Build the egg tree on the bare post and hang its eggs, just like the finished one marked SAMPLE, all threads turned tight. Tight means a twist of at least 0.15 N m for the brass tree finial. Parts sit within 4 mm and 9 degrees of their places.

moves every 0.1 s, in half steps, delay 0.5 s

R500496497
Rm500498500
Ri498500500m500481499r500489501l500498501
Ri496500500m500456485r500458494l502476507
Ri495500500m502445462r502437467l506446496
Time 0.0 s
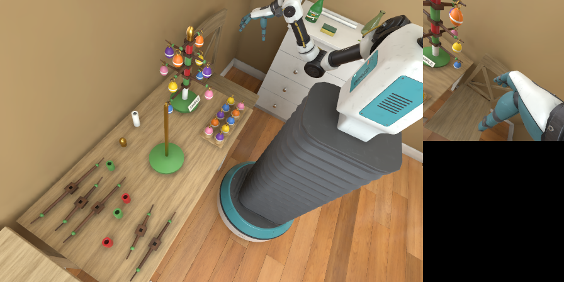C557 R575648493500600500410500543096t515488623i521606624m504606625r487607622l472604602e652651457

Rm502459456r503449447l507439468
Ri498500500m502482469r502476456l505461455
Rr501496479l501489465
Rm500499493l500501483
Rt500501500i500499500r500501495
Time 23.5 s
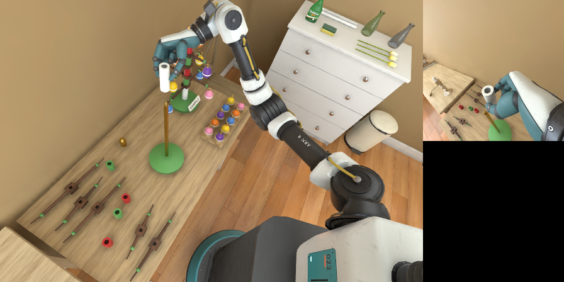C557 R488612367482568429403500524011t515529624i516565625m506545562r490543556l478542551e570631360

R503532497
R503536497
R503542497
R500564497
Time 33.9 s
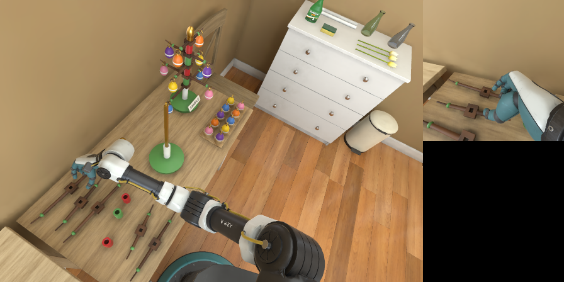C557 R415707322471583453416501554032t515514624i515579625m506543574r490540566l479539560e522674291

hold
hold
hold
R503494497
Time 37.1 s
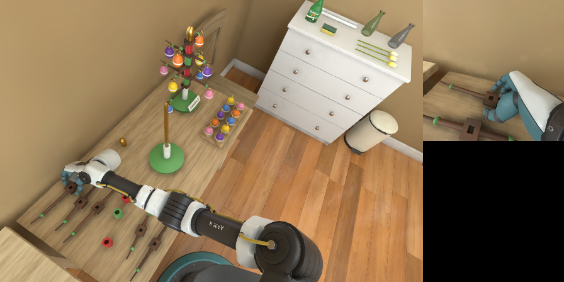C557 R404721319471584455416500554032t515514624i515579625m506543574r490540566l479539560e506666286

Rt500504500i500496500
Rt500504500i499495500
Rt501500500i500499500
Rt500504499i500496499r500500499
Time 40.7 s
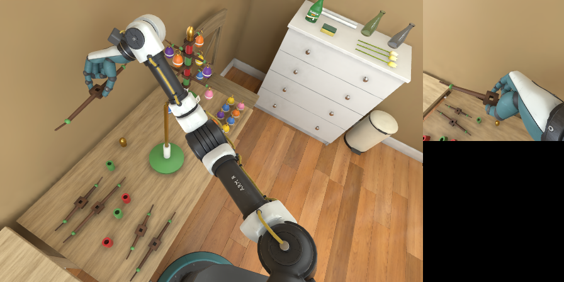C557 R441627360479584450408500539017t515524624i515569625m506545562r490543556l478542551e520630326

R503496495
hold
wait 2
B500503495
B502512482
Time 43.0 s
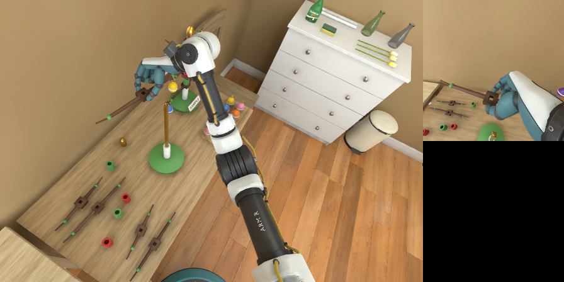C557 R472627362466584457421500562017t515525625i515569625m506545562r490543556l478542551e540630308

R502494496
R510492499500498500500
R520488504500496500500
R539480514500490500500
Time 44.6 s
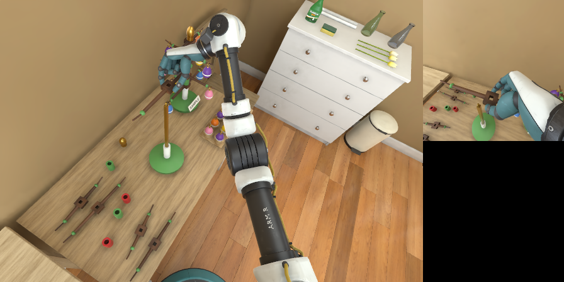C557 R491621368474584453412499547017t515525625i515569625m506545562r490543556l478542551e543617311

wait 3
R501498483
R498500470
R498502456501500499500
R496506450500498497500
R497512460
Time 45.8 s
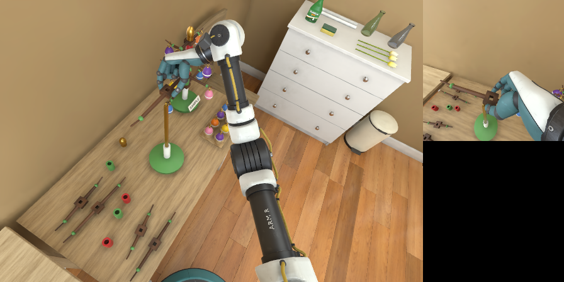C557 R490622362475585453412500548017t515525625i515569625m506545562r490543556l478542551e548622311

R502530496
R502542496
R503558497
R502580496
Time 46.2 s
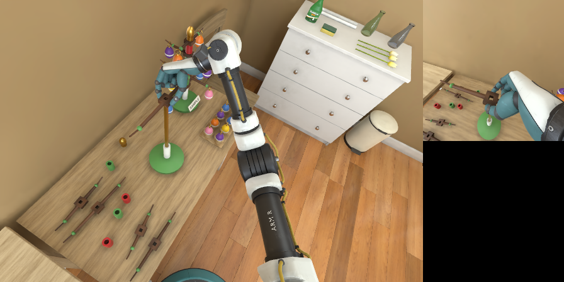C557 R489627358476585453412501547017t515525625i515569625m506545562r490543556l478542551e555628310

R502598496
R502606496
R502608496
R500608497
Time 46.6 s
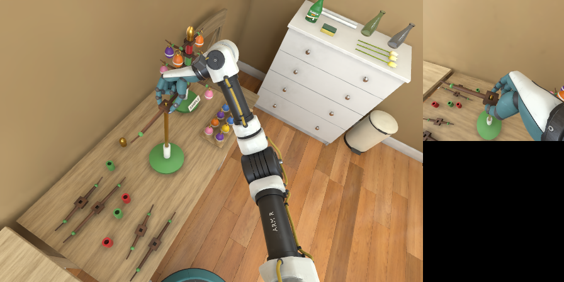C557 R489636358476585453412501547017t515525625i515569625m506545562r490543556l478542551e560631309

R502610496
R502608496
R502604496
R500586497
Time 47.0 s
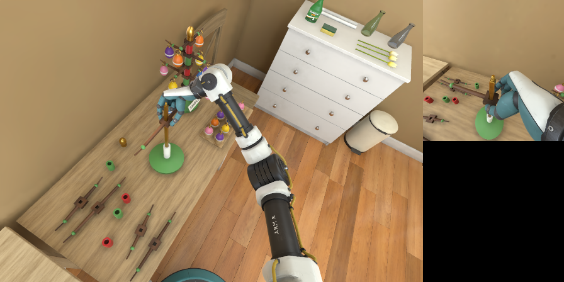C557 R489654358476585453412501547017t515525625i515569625m506545562r490543556l478542551e565636307

R500568497
R502542496
R500524494500498500500
hold
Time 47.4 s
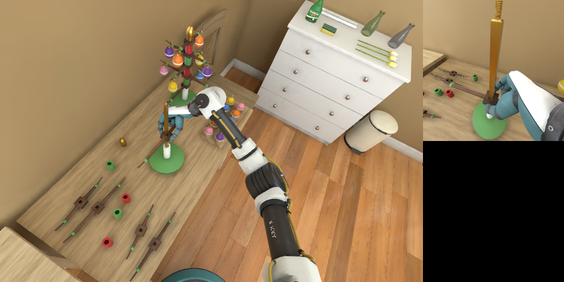C557 R489680358476585453412501547017t515525625i515569625m506545562r490543556l478542551e565646303

Rt500511497i501489498
hold
hold
R502498496
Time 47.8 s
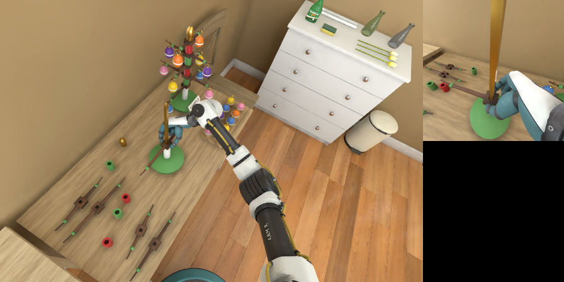C557 R489690358476585453412501547017t515525625i515569625m506545562r490543556l478542551e563649301

hold
hold
Rt500508498i501491498
Rt500503500i500497500
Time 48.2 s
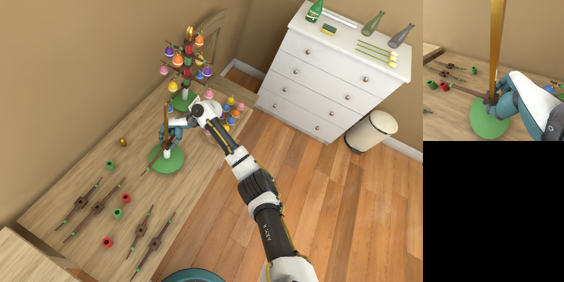C557 R489691358476585452411501546017t515525624i515569625m506545562r490543556l478542551e562649301

Rt500499500i500501500
Rt500497500i500503500
Rt500495500i500505500
Rt500492500i500508500m500499505r500498504l500499504
Ri500506500m500498507l500499503
Rt500496500i500503500m500499508r500498507l501498506
Rm500500506r500499504l501499502
Rm500500505r500500504l501498503
R500494497r500500502l501499503
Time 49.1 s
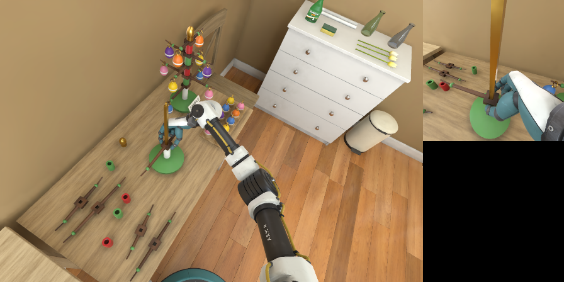C557 R489691358476585452411501546022t515522624i515573626m506545562r490543556l478542551e562649301

R504486504r500500502l500500503
R508478512r500500502l500500502
R512466519
R513456526503502500500r500499501
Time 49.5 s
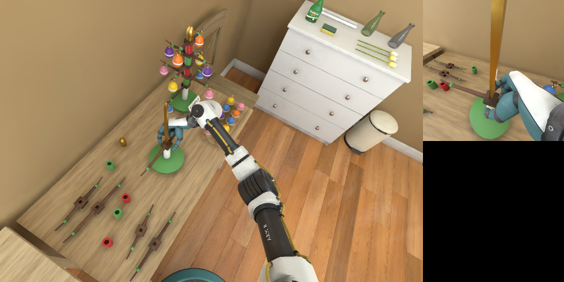C557 R489691358476585452411501546030t515516624i515578626m506544571r490541562l478540556e562649301

R505434533504506499500
R492416536506512498500
R474404534509520495500
R460400530512524495500
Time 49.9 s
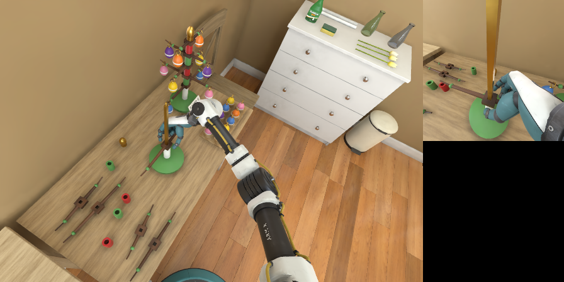C557 R490690360476585452411501546030t515516624i515578626m506543574r490541565l479539559e561648301

R450400525512528495500
R442404522512532495500
R434412519510536496500
R429422510509538498500
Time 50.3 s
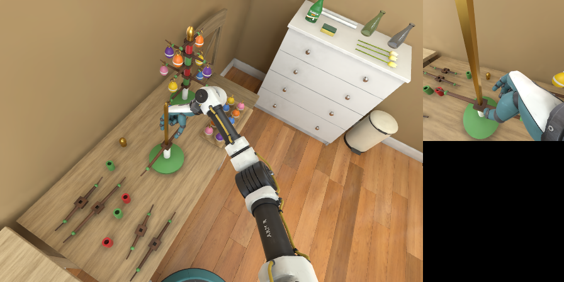C557 R491678367475586455413501550030t515516624i515578626m506543574r490540566l479539559e558643304

R423440501507538499500
R421460490507538499500
R419484478504538502500
R417506467504540504500
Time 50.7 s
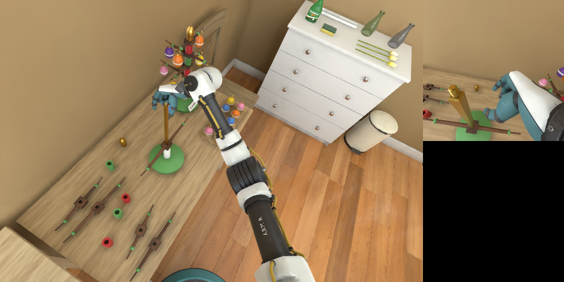C557 R481659374471590467425500566030t515516624i515578626m506543574r490540566l479539559e549640306

R419532457502538509500
R421552447502534511500
R428566443501532513500
R435572442501532513500
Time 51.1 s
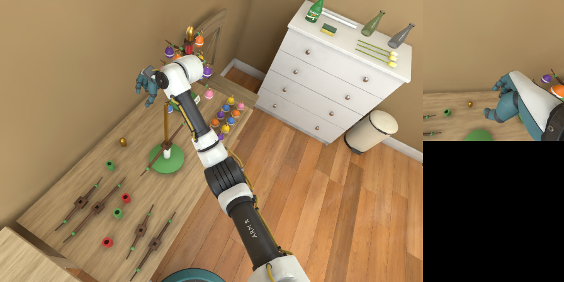C557 R463647376464591481447497585030t515516624i515578626m506543574r490540566l479539559e529640301

R443578441501532510500
R450582440501532510500
R461588441498532510500
R472594442495532510500
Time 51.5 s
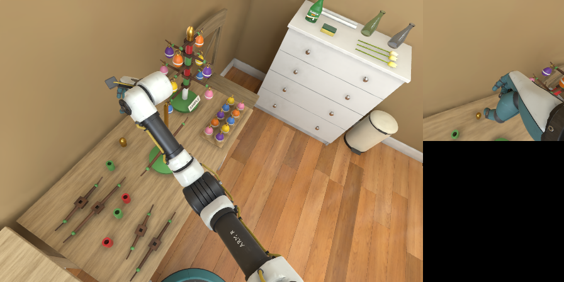C557 R448653369456589492468493595030t515516624i515578626m506543574r490540566l479539559e521649292

R488598444494530508500
R502596448495528507500
R514592453494526505500
R521580460493522504500
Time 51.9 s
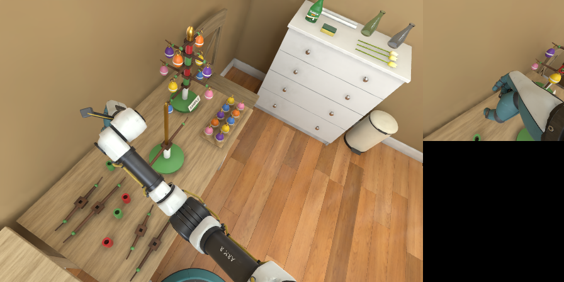C557 R435668358448586503491491599030t515516624i515578626m506543574r490540566l479539559e514660278

R521558473493514504500
R516534485494508502500
R509514492
R504502496500502500500
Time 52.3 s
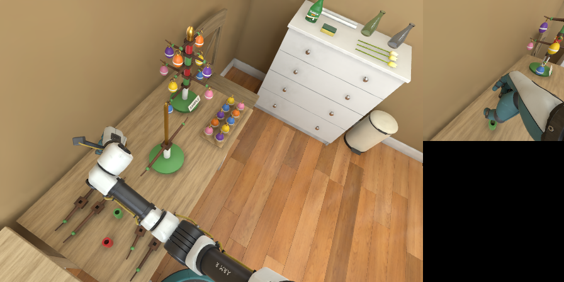C557 R432688348445583511512495599030t515516624i515578626m506543574r490540566l479539559e513669264

R500496497
hold
hold
hold
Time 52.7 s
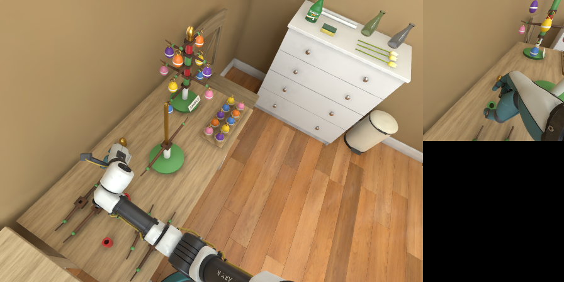C557 R435702342444582514524500597030t515516624i515578626m506543574r490540566l479539559e516674258

hold
R501494499
hold
hold
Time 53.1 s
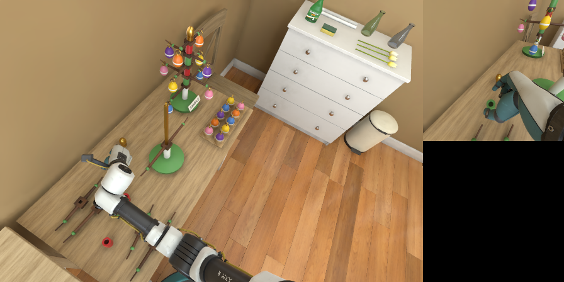C557 R435702342444582514524500597030t515516624i515578626m506543574r490540566l479539559e516675258

R501496499
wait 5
R500504497
R499514499
R499532499
R500542500
R501548499
R501544499
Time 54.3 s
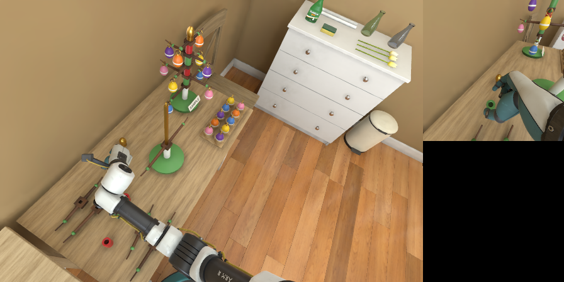C557 R435702342444582514524500597030t515516624i515578626m506543574r490540566l479539559e516675258

R500534497
R500520497
R500508497
hold
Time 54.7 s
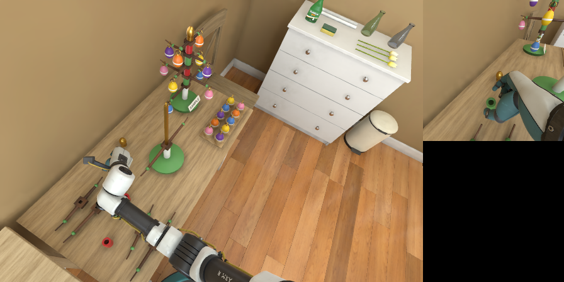C557 R435710343444582514524500597030t515516624i515578626m506543574r490540566l479539559e517675258

hold
hold
Rt500505500i500494500
hold
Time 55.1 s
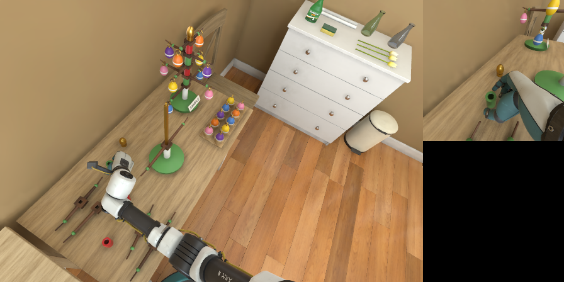C557 R435716343444582514524500597030t515516624i515578626m506543574r490540566l479539559e516675258

Rt500505500i500494500
Rt500504500i500494500
Rt500504500i500494500
Rt500504500i500494500
Rt500504500i500494500
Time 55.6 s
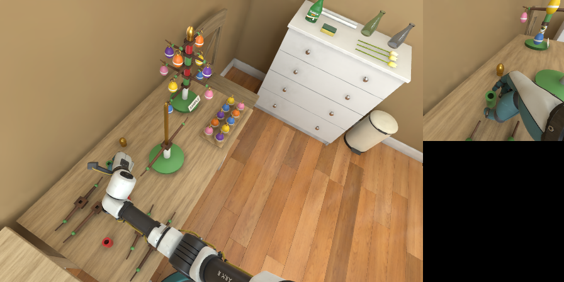C557 R435717343444582514524500597027t515518624i515575626m506543574r490540566l479539559e516675258

Rt500505500i500494500
Rt500505500i501493500
Rt500502499i500497499
Rt500506498i501493497m500500499r500501499l500501499
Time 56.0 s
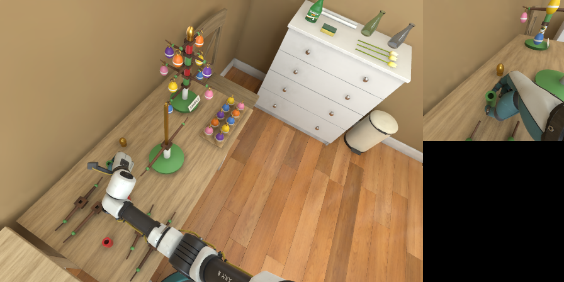C557 R435717343444582514524500597018t515523624i515568626m506543574r490540566l479539559e516675258

Rt501511497i502489496m500500497r500500497l501501498
R500488497t501513497i502489496l501501497
R500478497m500500497r500500497
R501458499i501489497m500500497r500500497l500500498
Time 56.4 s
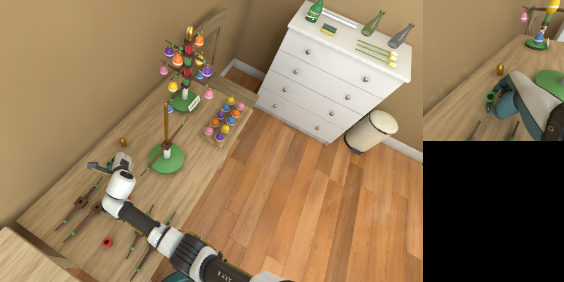C557 R435717343444582514524500597013t515526625i515563626m506543574r490540566l479539559e516675258

R503434500500498500500m500500497r500500497l500500498
R505410503500490500500m500500497r500500497l500500498
R511398506499482499500
R516392512499474499500m500500497r500501497l500501498
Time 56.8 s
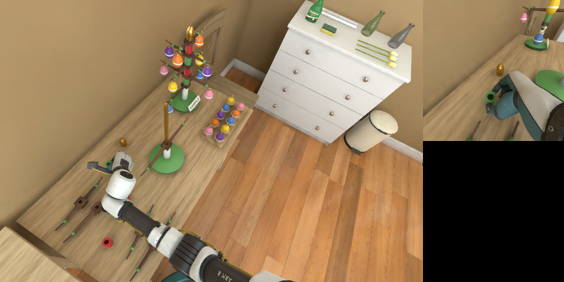C557 R435715343444582514524500597012t515526624i516562625m506544571r490540563l479540556e516675258

R519388515499466499500
R523386517499462499500m500500497l500501498
R524388518499460499500
R526388520499460499500m500501498r500501499l500501499
